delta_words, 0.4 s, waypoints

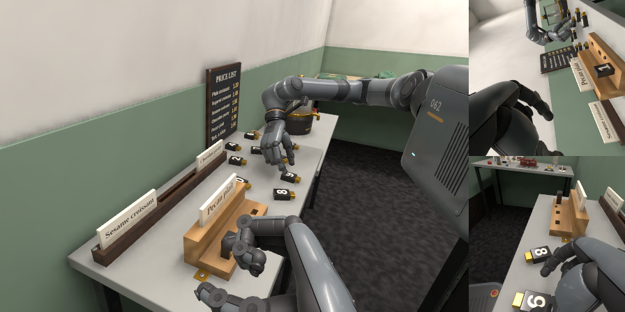R 172 364 686, 43 87 -24, -60 8 -79, 27, tips 17 16 124, 26 76 125, 6 44 75, -13 40 67. L 0 222 196, -86 32 40, -32 26 -91, 27, tips 17 -16 124, 26 -77 125, 6 -44 75, -13 -41 66. Camera 412, 2 45 89, 100 -5 0

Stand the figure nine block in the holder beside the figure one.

R right 5 down 12 away 2 tipaway 0 close 5t500505499i500498500m500500499r500500500 L right 0 tipaway 0 open 1t499501500i500500500m500500500r500500500
